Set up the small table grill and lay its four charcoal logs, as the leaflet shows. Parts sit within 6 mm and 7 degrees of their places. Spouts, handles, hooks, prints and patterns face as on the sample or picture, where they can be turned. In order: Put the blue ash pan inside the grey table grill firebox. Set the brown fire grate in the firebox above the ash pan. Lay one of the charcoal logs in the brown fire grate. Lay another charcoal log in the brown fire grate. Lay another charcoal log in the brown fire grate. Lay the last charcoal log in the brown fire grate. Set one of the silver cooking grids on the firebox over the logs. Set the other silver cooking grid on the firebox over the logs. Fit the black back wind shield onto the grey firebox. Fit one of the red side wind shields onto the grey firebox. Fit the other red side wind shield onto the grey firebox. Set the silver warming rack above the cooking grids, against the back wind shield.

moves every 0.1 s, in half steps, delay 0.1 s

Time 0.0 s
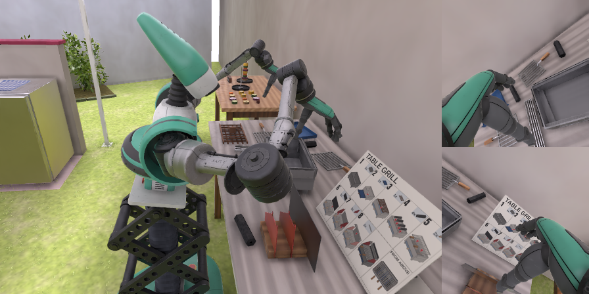C528 R571587444499600500600501509096t515488623i521606624m504606625r487607622l472604602e521573369 L564587555499600500400499491096t515512623i521394624m504394625r487393622l472396602e485587596

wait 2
Li501500500r500511501l500502501
Li502500500m501500500r500542494l502524507
Li502500500m502500500r502564467l506554496
Lr503552448l507562468
Lr502524453l504538454
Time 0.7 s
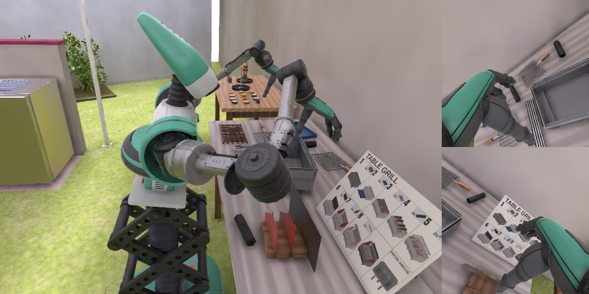C528 R571587444499600500600501509096t515488623i521606624m504606625r487607622l472604602e521573369 L564587555499600500400499491096t515512623i523395624m505394625r488436614l474422609e485587596

Li501500500l502512463
Ll500499483
Lr500500498
B499502500
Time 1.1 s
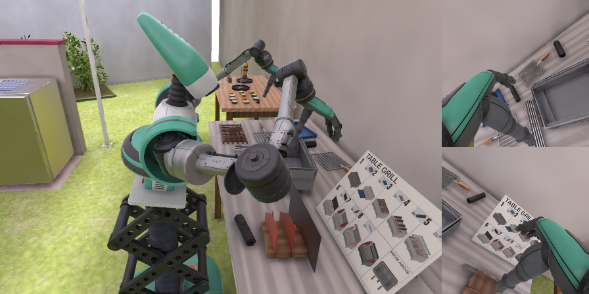C528 R571587444499600500600501509096t515488623i521606624m504606625r487607622l472604602e521573369 L564587555499600500400499491096t515512623i524395624m506394625r490460567l478461562e485587596

B497507500
B494515500
L496500505r500499499 B491523500
B488529500
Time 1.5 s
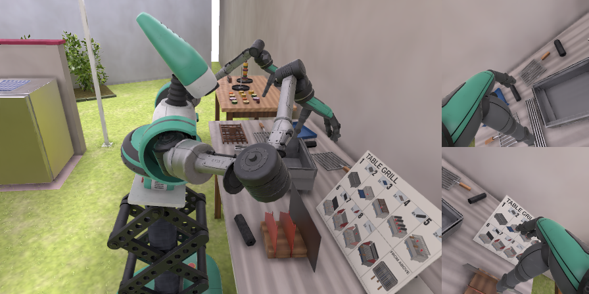C528 R570587446499600500600501509096t515488623i521606624m504606625r487607622l472604602e519573372 L563587557499600500400499491096t515512623i524395624m506394625r490460567l478461560e483587599

B486534499
R497498502 B484539499
B482543499
B481546500
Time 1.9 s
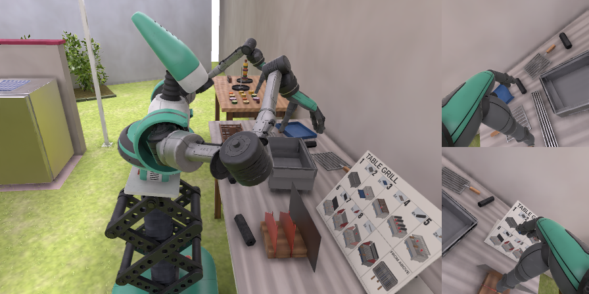C528 R563587460499600500600501509096t515488623i521606624m504606625r487607622l472604602e512573385 L555587571499600500400499491096t515512623i524395624m506394625r490460566l478461560e476587612

B481547500
B481547500
B481545499
B482543499
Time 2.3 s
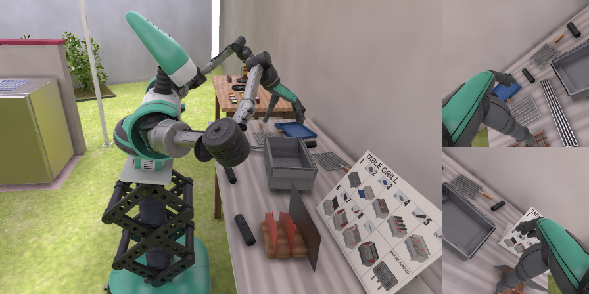C528 R552587480499600500600501508096t515488623i521606624m504606625r487607622l472604602e501573405 L545587591500600500400499491096t515512623i524395624m506394625r490460566l478461560e466587632

B484539500
B486535500
B488530500
B490523499
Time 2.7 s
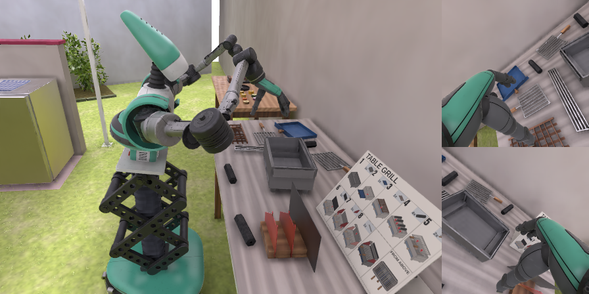C528 R543586497499600500600501508096t515488623i521606624m504606625r487607622l472604602e493573421 L536587607500600500400500491096t515512623i524395624m506394625r490460566l478461560e458587648

B493516500
B496508500
hold
hold
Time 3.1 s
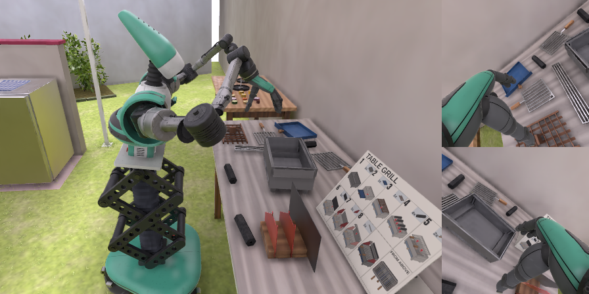C528 R539586504499600499600501508096t515488623i521606624m504606625r487607622l472604602e489573428 L532587615500600500400500491096t515512623i524395624m506394625r490460566l478461560e454587655

hold
hold
hold
hold
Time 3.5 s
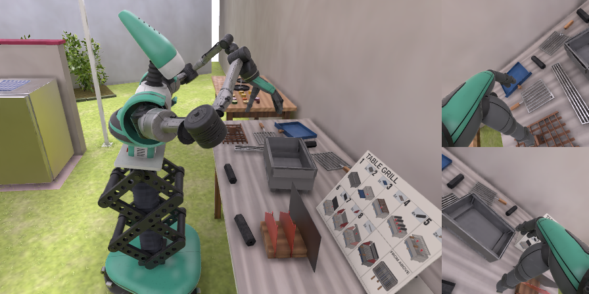C528 R540587503499600500600501508096t515488623i521606624m504606625r487607622l472604602e489573428 L533587614499600500400499491096t515512623i524395624m506394625r490460566l478461560e454587655

hold
hold
L504504502t500497501i500506501m500503500
L509510505t500492501i500511501m500508500
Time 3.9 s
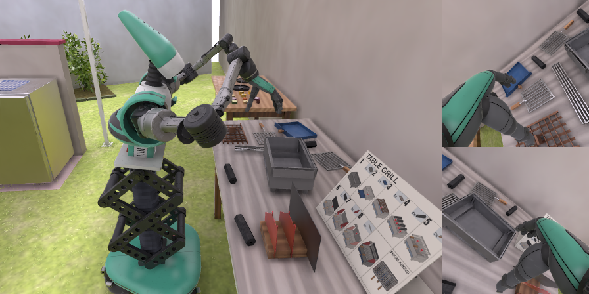C528 R540587503499600500600501508096t515488623i521606624m504606625r487607622l472604602e489573428 L533587614499600500400499491096t515512623i524395624m506394625r490460566l478461560e454587655

L521522511499498498500t500488501i500514501m500512500
L532534516500496497500t500489500i500512500m500512500
L544546521500496497500t500489500i500511500m500512500
L555556526500496497500t500487500i500509500m500512500
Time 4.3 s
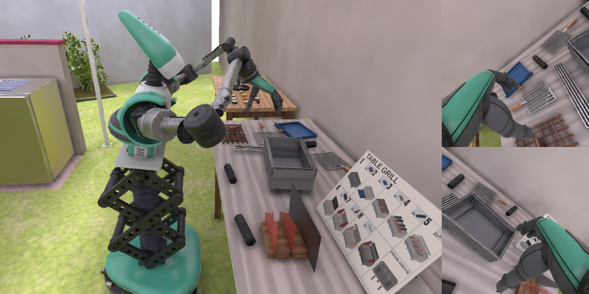C528 R540587503499600500600501508096t515488623i521606624m504606625r487607622l472604602e489573428 L537592616500600500401500490078t515501624i524409626m506405625r490460566l478461560e454589655

L560564529502494496500t500493500i500505500m500506500
L562566531501494494500t500495500i500503500m500505500
L562566531501494494500t500498500m500502500l501500499
L562566531501494494500t500488499i499506499m500507499r500500498l501500498
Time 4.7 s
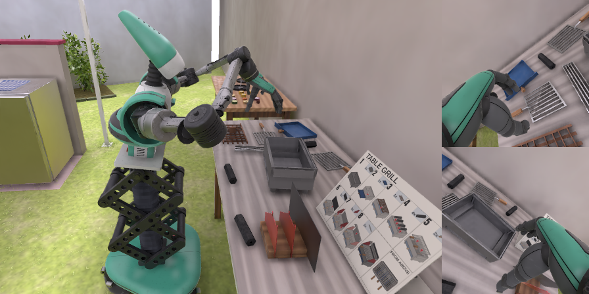C528 R540587503499600500600501508096t515488623i521606624m504606625r487607622l472604602e489573428 L550605622502600500401502486059t515490624i524418626m506416625r490460566l478461560e456593654

L563566529502494496500t500499500i500501500m500501500r500501500l501500500
L563566529502494496500t500490499i500505499m500506499r500500499l500500499
L563566529501494494500t500504500i500497500m500499500r500500501l500500501e525516486
L563566529501494494500
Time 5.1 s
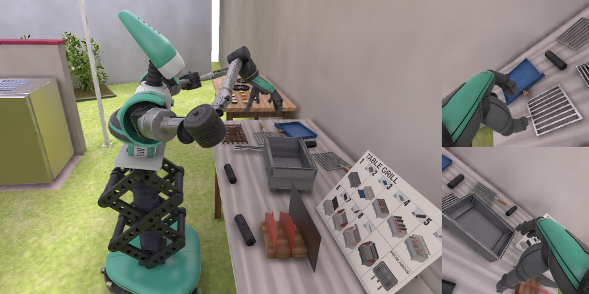C528 R540587503499600500600501508096t515488623i521606624m504606625r487607622l472604602e489573428 L563620629505600501402505482049t515484624i524421625m506420625r490460565l479461559e461598652

L563564529501494494500
L563566529501494494500
L563566529501494494500
L563564529502496496500
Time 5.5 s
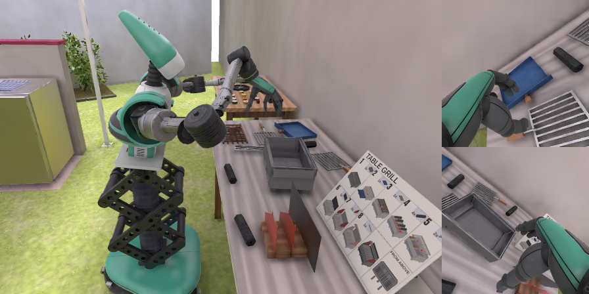C528 R540587503499600500600501508096t515488623i521606624m504606625r487607622l472604602e489573428 L577634635507600501403508478053t515487624i523419625m506419625r490460566l479461560e468602647

L560564529502494496500
L558560529502494493500
L550550522
L539538518502496496500
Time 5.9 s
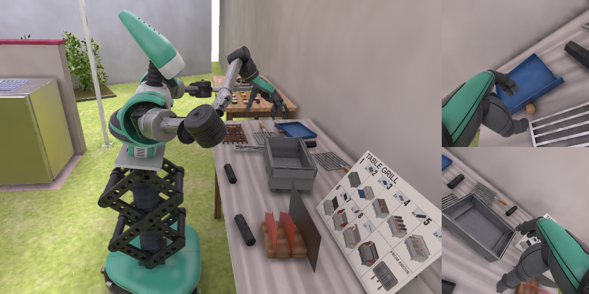C528 R540587503499600500600501508096t515488623i521606624m504606625r487607622l472604602e489573428 L590648642510599502404510474053t515487624i523419625m506419625r490460566l479461560e477606638

L527524512
L515514506
L507504502
hold
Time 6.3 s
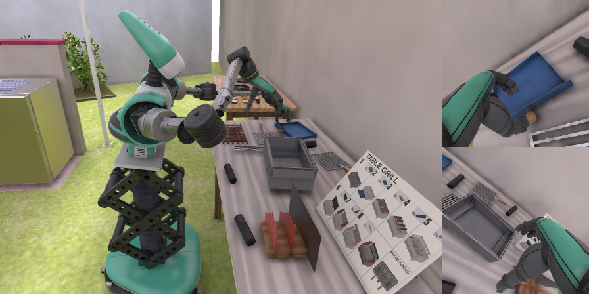C528 R540587503499600500600501508096t515488623i521606624m504606625r487607622l472604602e489573428 L596655644511599503405512473053t515487624i523419625m506419625r490460566l479461560e483607631

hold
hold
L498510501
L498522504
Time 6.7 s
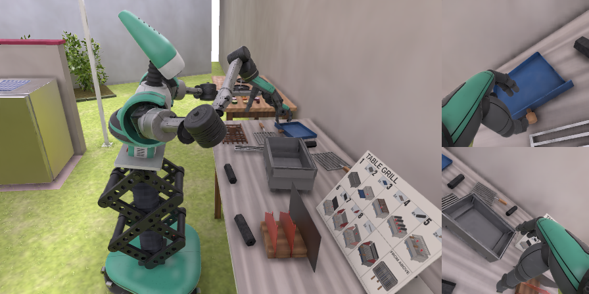C528 R540587503499600500600501508096t515488623i521606624m504606625r487607622l472604602e489573428 L597655645512599503405512473053t515487624i523419625m506419625r490460566l479461560e484607630

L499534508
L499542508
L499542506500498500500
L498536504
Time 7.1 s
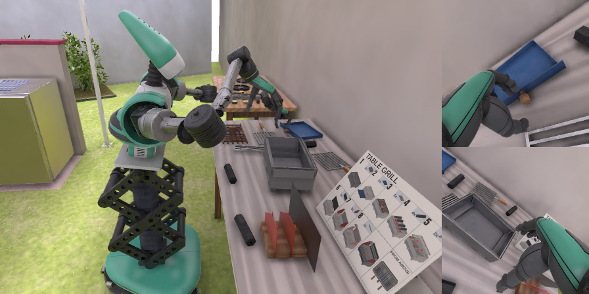C528 R540587503499600500600501508096t515488623i521606624m504606625r487607622l472604602e489573428 L597663646511599503405512472053t515487624i523419625m506419625r490460566l479461560e484609629

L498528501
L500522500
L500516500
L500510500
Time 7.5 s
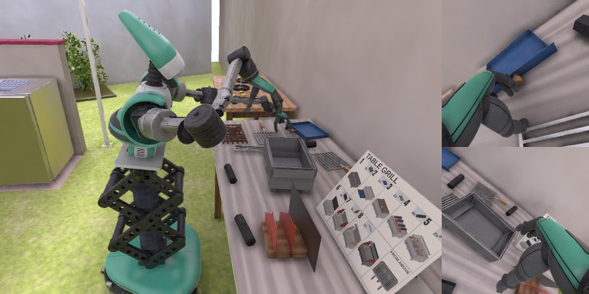C528 R540587503499600500600501508096t515488623i521606624m504606625r487607622l472604602e489573428 L596669647511599503405512472053t515487624i523419625m506419625r490460566l479461560e485612627

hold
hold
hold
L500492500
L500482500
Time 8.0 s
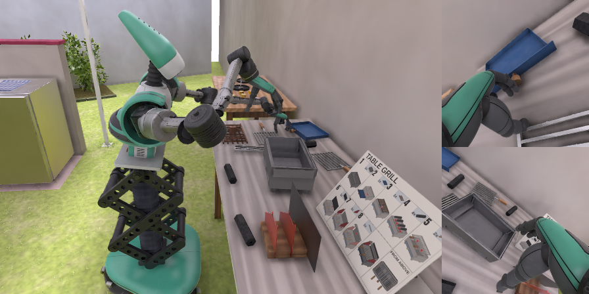C528 R540587503499600500600501508096t515488623i521606624m504606625r487607622l472604602e489573428 L596670646511599504405512472053t515487624i523419625m506419625r490460566l479461560e485612626

L500468500
L497458500e492482519
L498454501
L500454500
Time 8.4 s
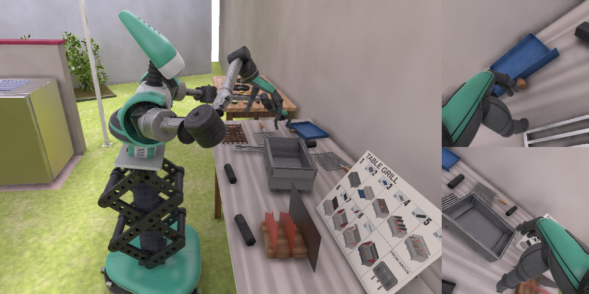C528 R540587503499600500600501508096t515488623i521606624m504606625r487607622l472604602e489573428 L596663647512599504405512472053t515487624i523419625m506419625r490460566l479461560e484610629

L500466500
L500476500
hold
hold
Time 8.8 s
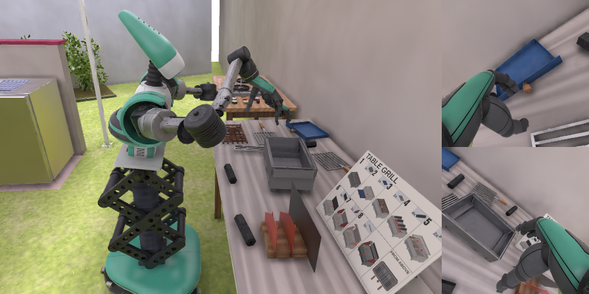C528 R540587503499600500600501508096t515488623i521606624m504606625r487607622l472604602e489573428 L597656646511599504405512472053t515487624i523419625m506419625r490460566l479461560e484607630

hold
L508502501
L517504502
L524506502
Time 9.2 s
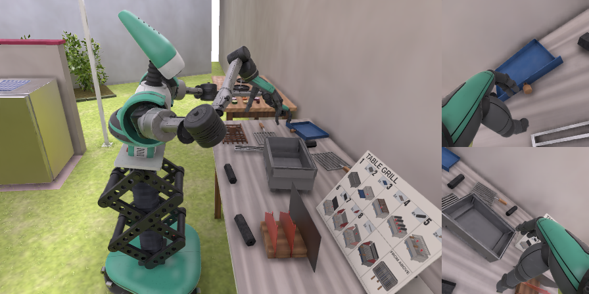C528 R540587503499600500600501508096t515488623i521606624m504606625r487607622l472604602e489573428 L598657647511599503405512472053t515487624i523419625m506419625r490460566l479461560e484607629

L528506504
L521508501
L509504498502500499500
hold
